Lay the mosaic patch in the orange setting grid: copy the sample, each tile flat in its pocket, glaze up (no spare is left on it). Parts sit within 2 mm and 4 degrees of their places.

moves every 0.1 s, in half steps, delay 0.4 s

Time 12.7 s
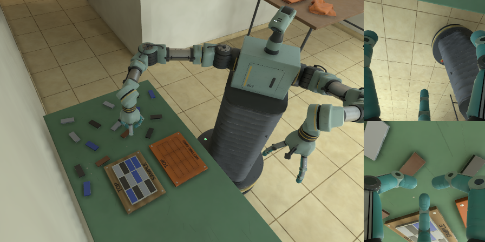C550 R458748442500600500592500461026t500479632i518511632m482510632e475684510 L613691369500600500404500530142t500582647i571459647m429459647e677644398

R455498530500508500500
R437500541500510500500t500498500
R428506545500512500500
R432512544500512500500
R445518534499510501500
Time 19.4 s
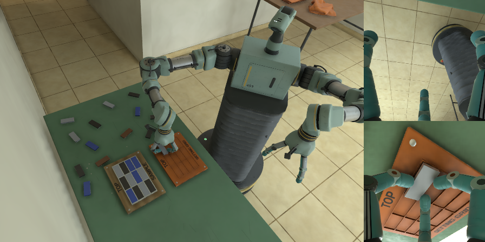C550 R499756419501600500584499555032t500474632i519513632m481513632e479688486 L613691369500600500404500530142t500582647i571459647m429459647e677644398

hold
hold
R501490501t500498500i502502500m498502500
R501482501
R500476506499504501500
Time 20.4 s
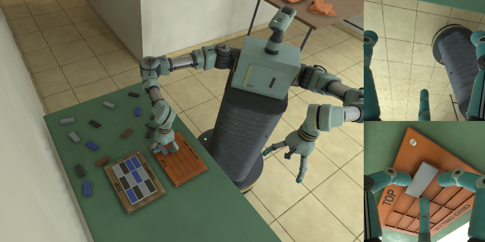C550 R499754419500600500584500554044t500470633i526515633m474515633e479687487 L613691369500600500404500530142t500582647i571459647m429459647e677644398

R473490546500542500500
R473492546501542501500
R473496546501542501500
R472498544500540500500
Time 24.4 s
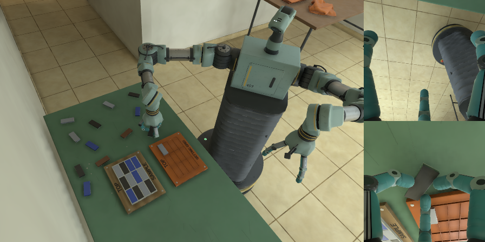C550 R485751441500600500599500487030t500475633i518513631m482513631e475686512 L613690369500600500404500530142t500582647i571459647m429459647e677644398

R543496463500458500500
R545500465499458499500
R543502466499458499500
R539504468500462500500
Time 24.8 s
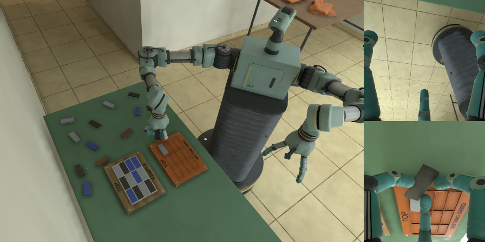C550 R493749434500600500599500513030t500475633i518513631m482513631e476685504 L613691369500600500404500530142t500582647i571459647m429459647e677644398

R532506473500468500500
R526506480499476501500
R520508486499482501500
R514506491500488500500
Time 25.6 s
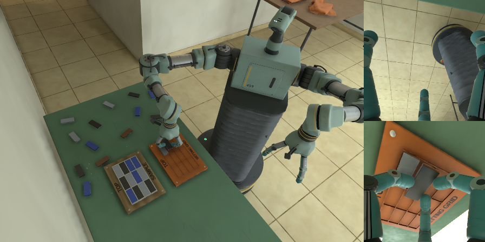C550 R505751424500600500585500553030t500475632i518513631m482513631e478686489 L613691369500600500404500530142t500582647i571459647m429459647e677643398

R503496500
hold
R503498500
R501504501
R501510501
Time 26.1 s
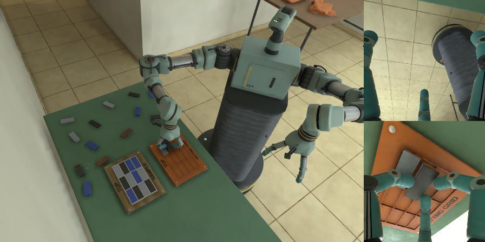C550 R505752423500600500584499554030t500475633i518513631m482513631e479686488 L613691369500600500404500530142t500582647i571459647m429459647e677643398

R501512501
R503510500t500503499
R503506500t500502499i501498500m499498500
Rt500499500i504500501m496500501
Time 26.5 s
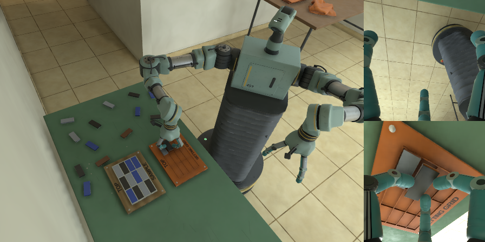C550 R505752423500600500584499554030t500475632i518513631m482513631e479686488 L613691369500600500404500530142t500582647i571459647m429459647e677643398

R501498501t500498500i506501501m494501501
Rt500497500
Ri504501501m496501501
Ri501501500m498501500
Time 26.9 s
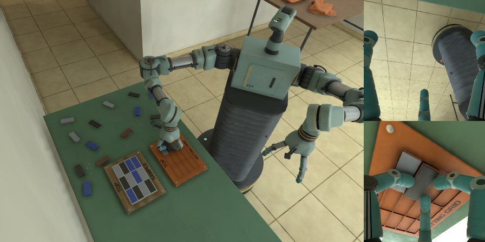C550 R505755423500600500584499554031t500475633i519513631m482513631e479687488 L613691369500600500404500530142t500582647i571459647m429459647e677644398

Rm499501500
hold
hold
R503490503t500497500i502501500m498501500
R502482504
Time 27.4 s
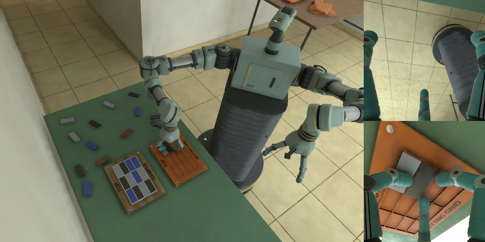C550 R505755423500600500584500554040t500472632i524514632m475514633e479688488 L613691369500600500404500530142t500582647i571459647m429459647e677644398

R496474510
R487470523500504500500t500500501
R470470546500510500500t500501500
R454474567499518501500
R440484589500522500500
R432490600500526500500
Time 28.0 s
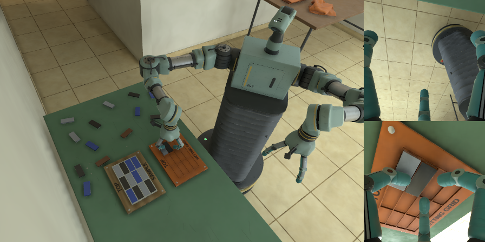C550 R505753423500600500584500554045t500469632i526515632m474515633e479686489 L613691369500600500404500530142t500582647i571459647m429459647e677644398

R429496608500526500500
R427496606500526500500
R427498606501526501500
R428496605501526501500
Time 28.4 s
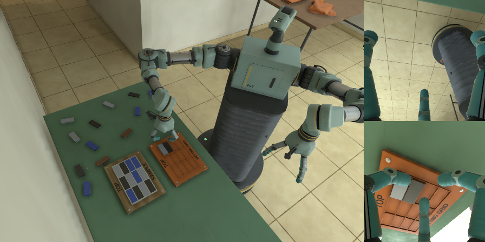C550 R497749434500600500589500546044t500470632i526515632m473515633e476684502 L613691369500600500404500530142t500582647i571459647m429459647e677643398

R427498606500526500500
R428500605500526500500
R436506596500524500500
R447510581501520501500e520502555 Le496502499
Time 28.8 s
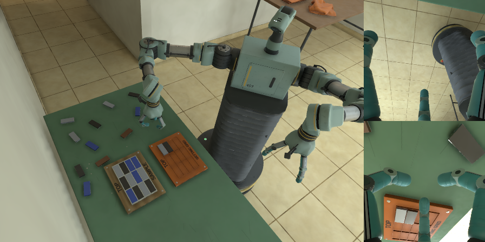C550 R483749454500600500595500531044t500470632i526515632m473515633e476684524 L613690369500600500404500530142t500582647i571459647m429459647e677644398

R461518559501514501500
R474520538501510501500
R487518521
R496512510
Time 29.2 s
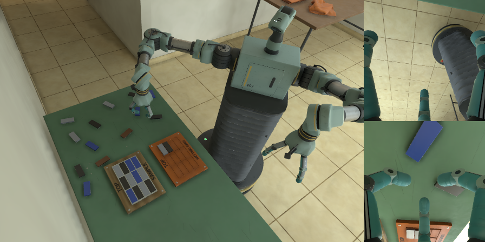C550 R469749472501600500599500515044t500470632i526515632m473515633e480682542 L613690369500600500404500530142t500582647i571459647m429459647e677644398

hold
hold
hold
R503512503
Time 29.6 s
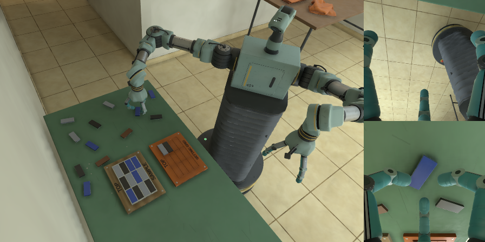C550 R463753481500600500600500507044t500470632i526515632m473515633e482683548 L613691369500600500404500530142t500582647i571459647m429459647e677644398

R503526503
R503530503
R503520500t500502500i496498500m504498500
Rt500509500
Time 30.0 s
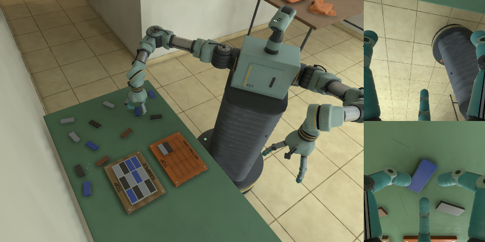C550 R463754481500600500600500507044t500470632i526515632m473515633e482683548 L613691369500600500404500530142t500582647i571459647m429459647e677644398

Rt500506500i496498500m504498500
Rt500504500i496497500m504497500
Rt500498500i496497500m504497500
R501496501i498498500m502498500
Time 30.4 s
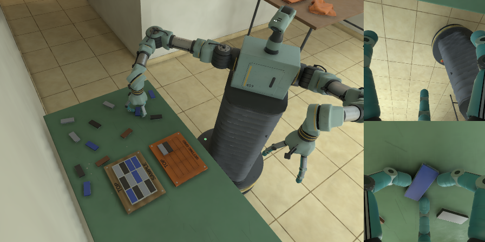C550 R463759481500600501600500507041t500471632i524514632m475514633e482683547 L613691369500600500404500530142t500582647i571459647m429459647e677644398

Rt500501499i498498498m502498498
Rt500503498i498498497m503498497
Rt500505499i497498498
Rt500504499
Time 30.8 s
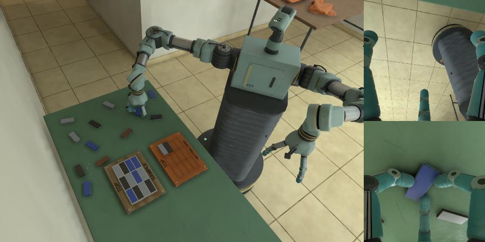C550 R463759481500600500600500507034t500474633i521513633m479513633e482683547 L613691369500600500404500530142t500582647i571459647m429459647e677644398

Rm502498500
R504488501
R504480501
R505470497
R509464492500498500500
R525456474500494500500
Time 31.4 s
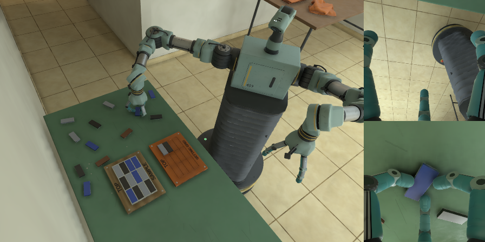C550 R463759481500600500600500507031t500474633i519512632m481512632e482683547 L613691369500600500404500530142t500582647i571459647m429459647e677644398

R541454456500488500500
R560464435500482500500
R569478422500478500500
R576490415500478500500
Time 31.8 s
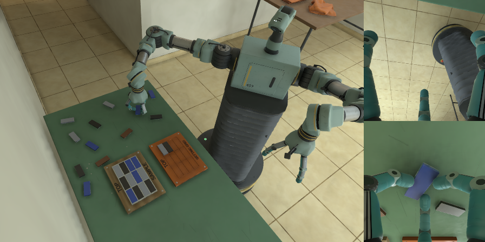C550 R464754480500600500600500508030t500474633i518512632m481512632e482683547 L613691369500600500404500530142t500582647i571459647m429459647e677644398

R578494414500478500500
R578496414499478499500
R578496414499476499500t500504498i500497500m500497499
R577496416499476499500
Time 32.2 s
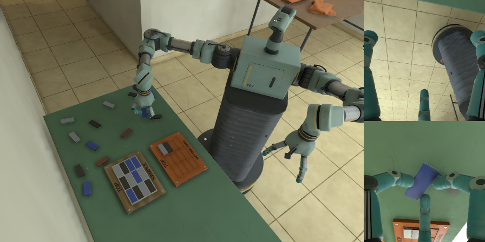C550 R474749468500600500598500519030t500474633i518512632m481512632e479682540 L613691369500600500404500530142t500582647i571459647m429459647e677644398

R577496416500476500500e492502391
R577498416500478500500i499498499m501498499e499496387
R577498416500478500500e505498389
R570500423499480499500
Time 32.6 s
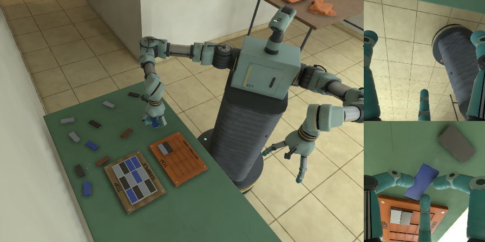C550 R487749454500600500595500531030t500474633i518512632m481512632e476684523 L613691369500600500404500530142t500582647i571459647m429459647e677644398

R561504437497482500500
R545508452499486501500
R532510467499490501500
R519510482
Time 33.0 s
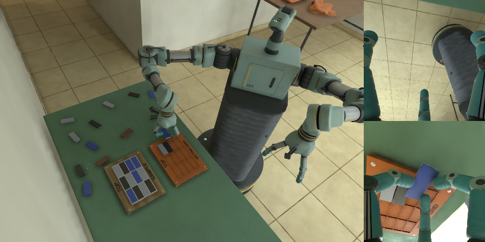C550 R503749436500600501588499547030t500475633i518512632m481512632e476684504 L613691369500600500404500530142t500582647i571459647m429459647e677644398

R509508492
hold
hold
hold
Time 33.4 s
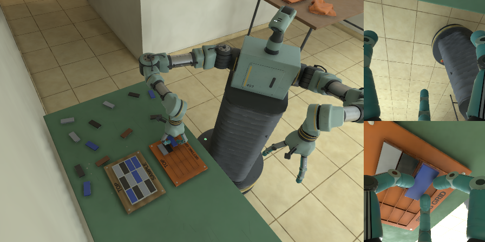C550 R511751428500600500584500554030t500475633i518512632m481512632e478685490 L613691369500600500404500530142t500582647i571459647m429459647e677644398

R504504501
R504512501
R504514501500498500500
R501510501t500502499m501498499
R501504501t500501500i500499500m500499500
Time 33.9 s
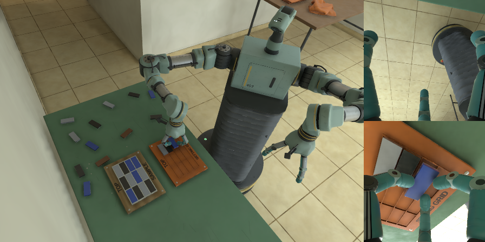C550 R511752427500600500584500554030t500475633i518512632m481512632e478686489 L613691369500600500404500530142t500582647i571459647m429459647e677643398

R501502501t500499500i501500500m499500500
Rt500498500i502501500m498501500
Rt500496500i504502500m496502500
Ri503502500m497502500
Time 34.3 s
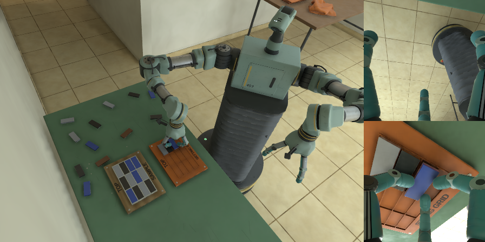C550 R512755427500600500584500555030t500475633i518512632m481512632e479687489 L613691369500600500404500530142t500582647i571459647m429459647e677644398

Rt500497500
hold
hold
R503490503t500496500i504502500m496501500
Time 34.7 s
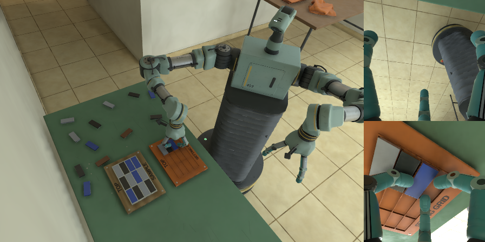C550 R512755427500600500584500555034t500473632i520513632m480513632e479687489 L613691369500600500404500530142t500582647i571459647m429459647e677644398

R503482503i504501500
R499474507500496500500t500499500
R494472516500490500500t500502500
R486474531500480500500
R481478545500470500500
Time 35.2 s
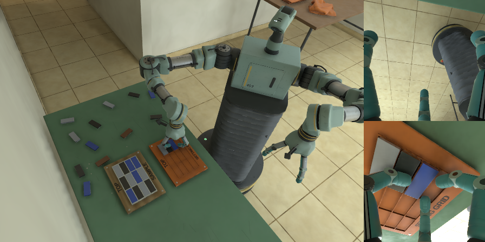C550 R512755427500600500584500555040t500469632i523515632m477515632e479687489 L613691369500600500404500530142t500582647i571459647m429459647e677644398

R475484555500462500500
R473486561500458500500
R471492563500456500500
R470494564501456501500
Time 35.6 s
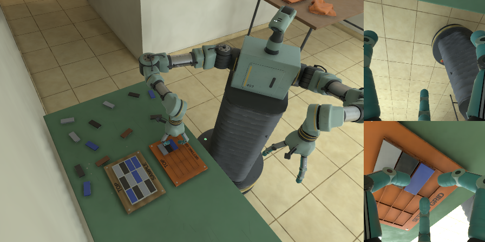C550 R510751429500600500580500560044t500469632i526515632m474515632e478685492 L613691369500600500404500530142t500582647i571459647m429459647e677644398

R470496564501456501500
R470498564500456500500
R471498563500456500500
R470498564500456500500
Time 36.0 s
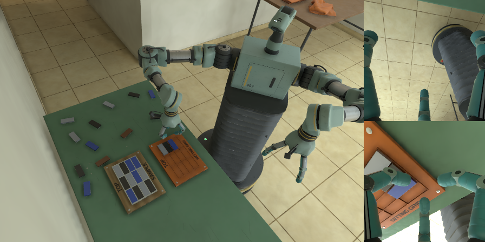C550 R505749440500600500562500578044t500470632i526515632m474515632e476683504 L613690369500600500404500530142t500582647i571459647m429459647e677644398

R470496564500456500500
R470498564500456500500
R471500563501456501500
R471504563501458501500
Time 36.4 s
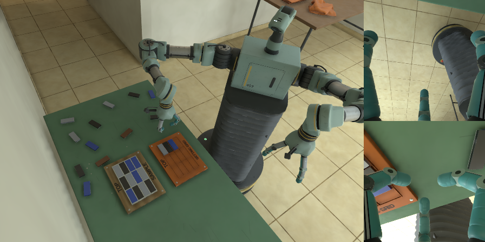C550 R499749450500600500541500591044t500470632i526515632m474515632e475683518 L613691369500600500404500530142t500582647i571459647m429459647e677644398

R474508557500462500500
R477512550500466500500
R484516539500474500500
R488516529500480500500
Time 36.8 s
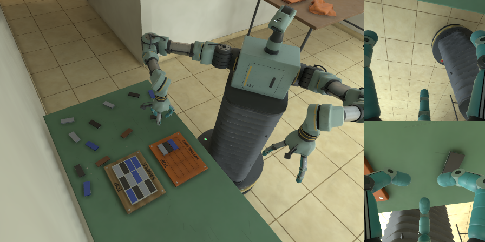C550 R492749463500600500510500599044t500470632i526515632m474515632e477683532 L613691369500600500404500530142t500582647i571459647m429459647e677644398

R494514516500488500500
R498510509
hold
R501500501
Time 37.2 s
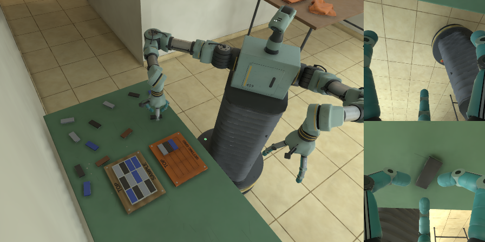C550 R488751472500600500488500599044t500470632i526515632m474515632e480683542 L613690369500600500404500530142t500582647i571459647m429459647e677644398

hold
hold
R503512500
R503526500
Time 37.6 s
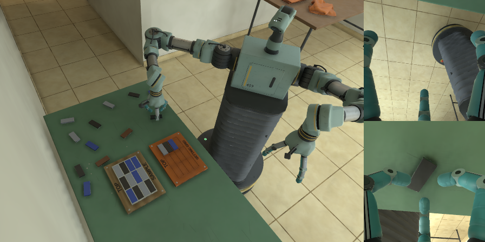C550 R486754475501600500482500598044t500470632i526515632m474515632e481683544 L613691369500600500404500530142t500582647i571459647m429459647e677644398

R501530501
R501520501t500502500i497498500m503498500
Rt500509500i496497500m504497500
Rt500506500
Rt500504500i496498500m504498500
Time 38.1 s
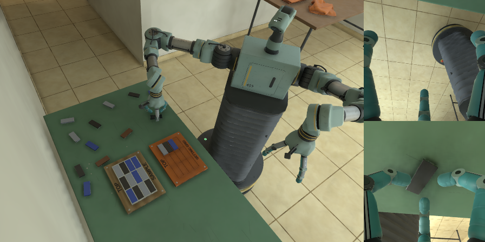C550 R486756474500600500483500598044t500470632i526515632m474515632e481683543 L613691369500600500404500530142t500582647i571459647m429459647e677644398

Rt500498500i496497500m504497500
Ri496497500m504497500
Rt500501499i498499499m502498499
Rt500503499i498499498m502499498
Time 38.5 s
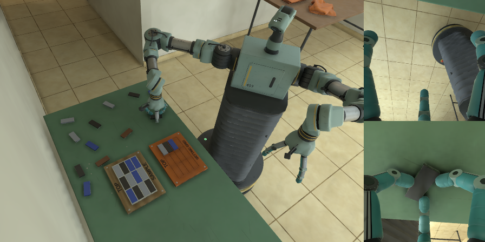C550 R486759474500600500483500598036t500475633i523513633m477513632e480683543 L613691369500600500404500530142t500582647i571459647m429459647e677644398

hold
Rt500504499i498498499m503498499
R501496501
R501490501
R503480500
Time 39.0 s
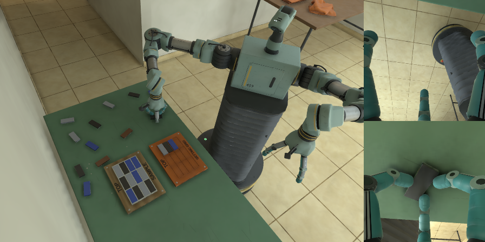C550 R486759474500600500483500598031t500474633i519512632m481512632e480683543 L613691369500600500404500530142t500582647i571459647m429459647e677644398

R505470497500502500500
R509462490500506500500t500504499i498497499m501497499
R522456472500514500500
R537454450501522501500
R548464430501530501500
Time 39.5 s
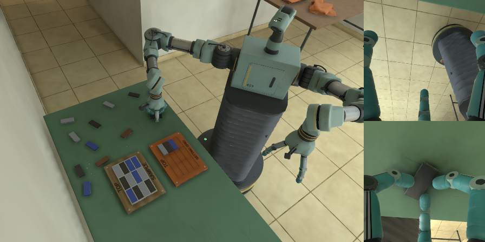C550 R486757474500600500483500599030t500474633i518512632m482512632e480683543 L613691369500600500404500530142t500582647i571459647m429459647e677644398

R556478419500536500500
R559490416500540500500
R561496416500542500500e485494388 Le497502500
R561496416500540500500t500505497
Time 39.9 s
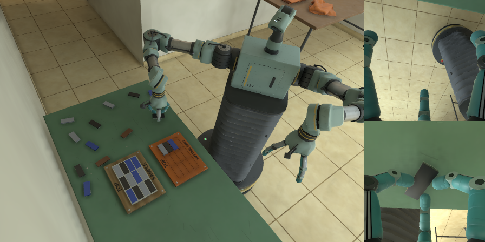C550 R491750468500600500493500600029t500474634i518512632m482512632e479683539 L613690369500600500404500530142t500582647i571459647m429459647e677644398

R561494416499540501500
R561496416499540501500
R560498414499542499500
R560498414499540499500
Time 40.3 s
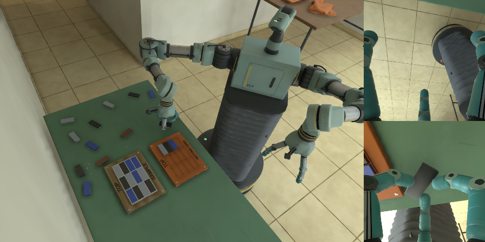C550 R502749452500600501518499598029t500474634i518511632m482512632e476683520 L613691369500600500404500530142t500582647i571459647m429459647e677644398

R560496414499540499500
R561496416499540501500
R560496414499540501500
R561498416500540500500
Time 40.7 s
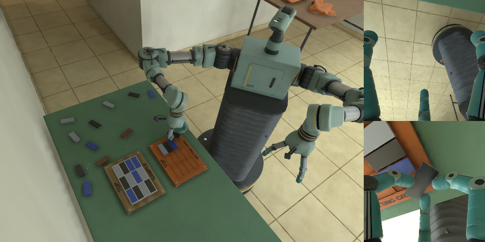C550 R513749436500600500543500590029t500475633i518512632m482512632e476683499 L613691369500600500404500530142t500582647i571459647m429459647e677644398

R560500417500540500500
R555502426500536500500
R547504435499532501500
R535508451497524500500
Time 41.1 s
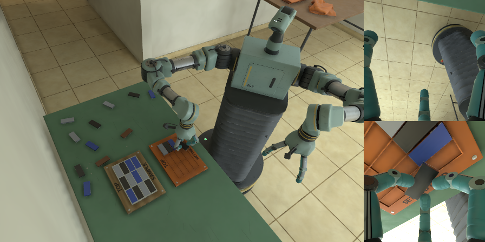C550 R522749422500600500562500578029t500475633i518512632m482512632e482685479 L613691369500600500404500530142t500582647i571459647m429459647e677643398

R526510464497518500500
R516510479
R508506491500504500500
hold
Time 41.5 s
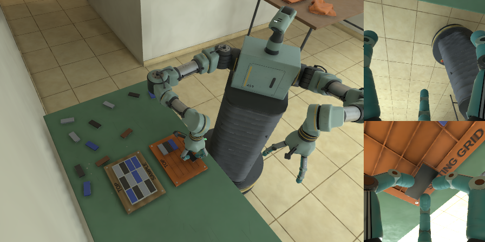C550 R533750406500600501580500560029t500475633i518512632m482512632e490687463 L613691369500600500404500530142t500582647i571459647m429459647e677643398

R501500501
hold
hold
hold
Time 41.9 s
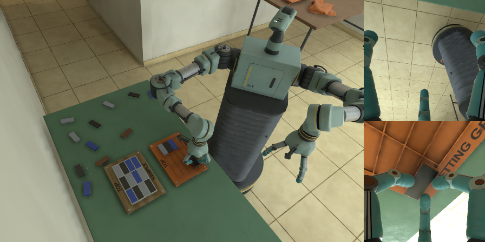C550 R536752403500600500584500555029t500475633i518512632m482512632e493689459 L613691369500600500404500530142t500582647i571459647m429459647e677643398

hold
hold
hold
R500498503
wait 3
R501506501500502500500
R501514501
R501516501
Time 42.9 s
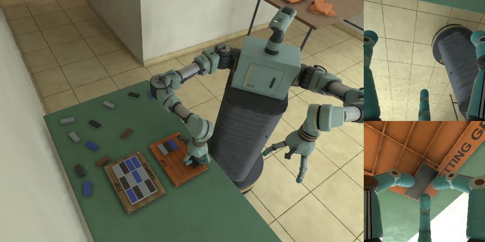C550 R536752403500600500584500555029t500475633i518512632m482512632e493689459 L613691369500600500404500530142t500582647i571459647m429459647e677643398

R501510501t500504498
R501506501t500503498i501499499m500499499
Rt500500499i504501500m496501500
Rt500498500i506502501m494502501
Rt500497500i506502501m494502501
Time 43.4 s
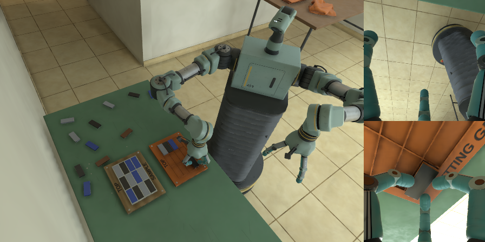C550 R536754403500600500584500554029t500475633i518512632m482512632e493691459 L613691369500600500404500530142t500582647i571459647m429459647e677643398

hold
hold
hold
hold
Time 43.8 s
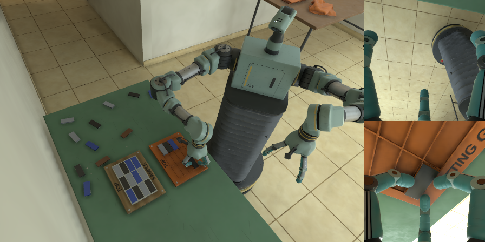C550 R536756403500600500584500554033t500474633i521513632m479513632e493691459 L613691369500600500404500530142t500582647i571459647m429459647e677643398

R501490501t500498500i502501500m498501500
R500482503
R492472509m498501500
R481468518500498500500
R460468536500494500500
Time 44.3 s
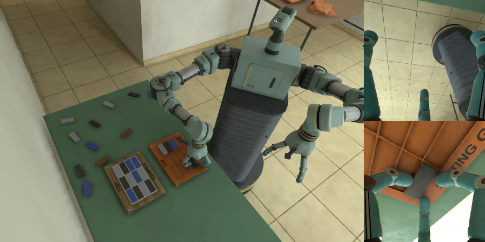C550 R536756403500600500584500554040t500472633i524514633m476514633e493691459 L613691369500600500404500530142t500582647i571459647m429459647e677643398

R437474553500492500500
R416482570500490500500
R406490579500488500500
R402496584500486500500
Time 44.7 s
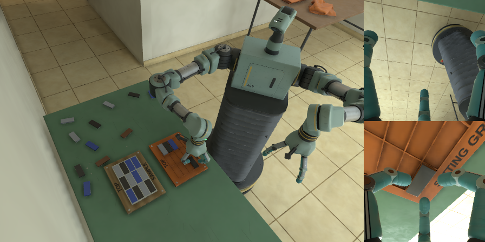C550 R534751404500600500584500555044t500470633i526515633m474515633e492689460 L613691369500600500404500530142t500582647i571459647m429459647e677643398

R399498584500486500500
R399498584500486500500
R400498583501486501500
R402496584501486501500
